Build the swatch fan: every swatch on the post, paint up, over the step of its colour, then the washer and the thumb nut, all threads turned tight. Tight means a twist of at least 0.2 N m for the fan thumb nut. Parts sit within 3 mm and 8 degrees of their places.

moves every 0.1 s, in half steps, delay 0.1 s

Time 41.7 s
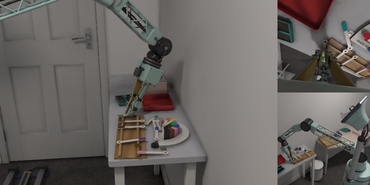C521 R488659592458589486543507410011e443510557

hold
R500488500
R500474500500502500500
R503460499500510500500
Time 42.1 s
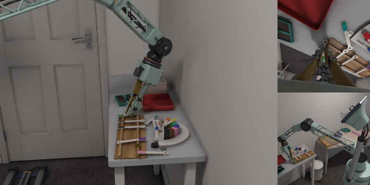C521 R488658592457589486543507410010e443509557

R503454497500518500500
R507458494500526500500
R507466494500534500500
R512476492500538500500
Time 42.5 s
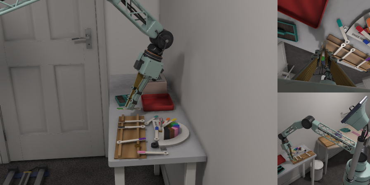C521 R488649592457590491532506405010e443502553

R512480488499538502500
R517484486499538502500
R519486486500538500500
R518484484500540500500
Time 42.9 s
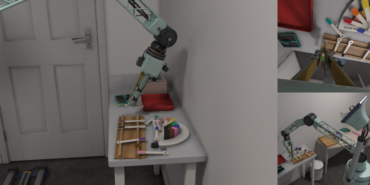C521 R491645589456590503504505400010e444496546

R518488484502540501500
R518490484502538501500
R521488483500538500500
R521488483498538499500
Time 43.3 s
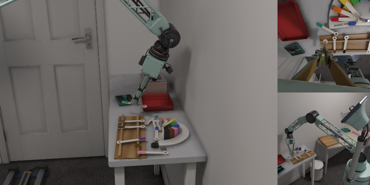C521 R495642586459590516474505404010e446491537

R521492483500540500500
R518492484500540500500
R521492483500538500500
R521492483500538500500
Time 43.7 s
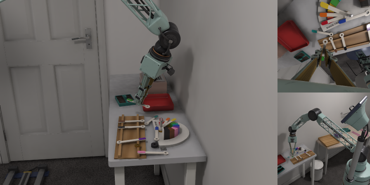C521 R499640582465590526447504415010e446485530

R521494483498538499500
R521492481498538499500
R521494483500538500500
R521496483500540500500
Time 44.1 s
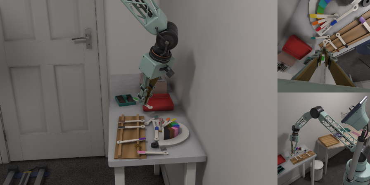C521 R504638579474590535425503434010e445480523

R521494483500540500500
R521494483498538499500
R521496483498538499500
R521496483498538499500
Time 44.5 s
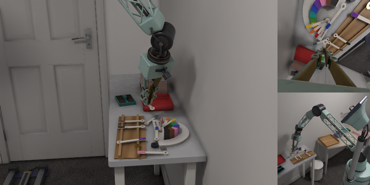C521 R508638575483590540410503456010e444475518

R521496481500538500500
R521496481500538500500
R521498481500538500500
R521498483498540499500
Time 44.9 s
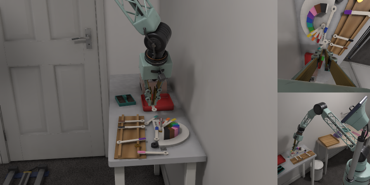C521 R513637571497590543401502487010e442471515

R521498483497540501500
R521498483497538501500
R521500481500538500500
R521500481500538500500
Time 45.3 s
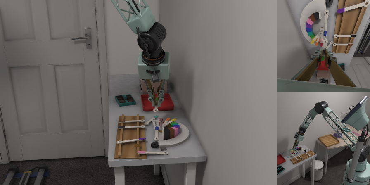C521 R518636567508590542401501517010e440467513

R521498481498540499500
R521500483498540499500
R521502483498538499500
R521504481498538499500
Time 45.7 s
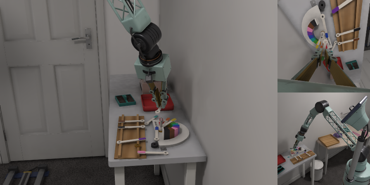C521 R522636563519590539409501542010e439464513

R521504483497538501500
R519506482499540502500
R519510482500540500500
R515512485498536499500
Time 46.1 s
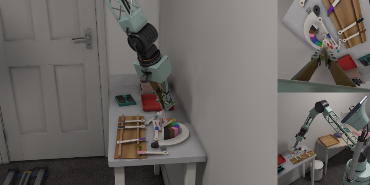C521 R526637559528591532425500566010e438464515

R514512488498532499500
R509510493498524499500
R504508495498516499500
hold
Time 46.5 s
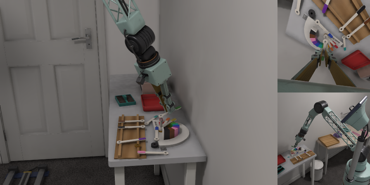C521 R530640556535591524444499583010e438465518

hold
hold
hold
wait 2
R502504501501500498500
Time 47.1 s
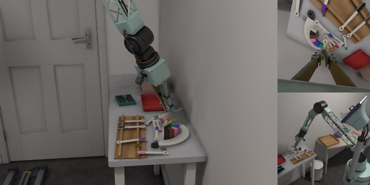C521 R530640556536591522448500586010e437465519

R502508501501502498500
R500512500
R500510500
R499512497
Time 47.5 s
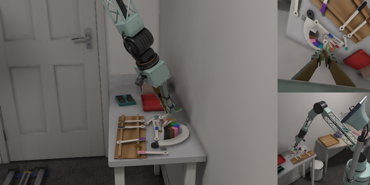C521 R530642556537590522449500586010e438466519

R497514497
R497516497
R496516498
R496512498
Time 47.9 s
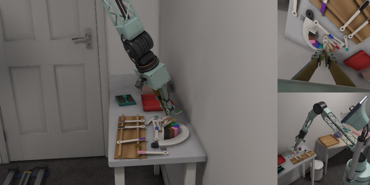C521 R530644556537590522449500586010e439468519

hold
hold
R496504498499500502500
R498506499498500504500
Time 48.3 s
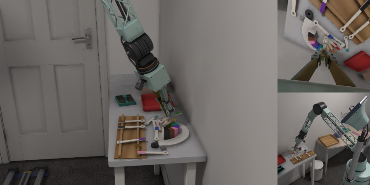C521 R530646556537590522449500586010e440469519

hold
hold
hold
R497498497499500502507
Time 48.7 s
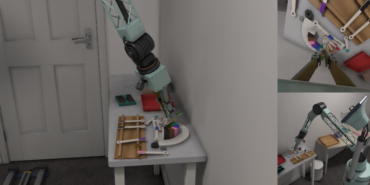C521 R530647556536591521449500586010e440469520

hold
hold
R500500500
hold
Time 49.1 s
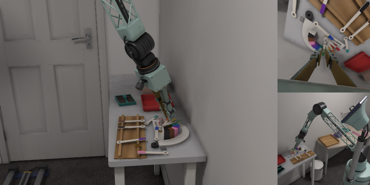C521 R530646555535591521449500586018e440469519

hold
hold
hold
R499494502498498499500
R499488502497494497500
